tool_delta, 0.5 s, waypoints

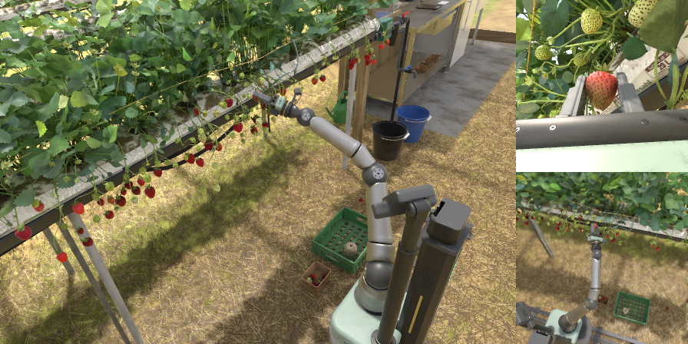R -51 609 1362, -88 -34 33, 3 66 75, 36. Camera 1781, -5 59 80, 100 8 0

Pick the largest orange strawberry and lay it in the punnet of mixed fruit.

R486509407500500500498
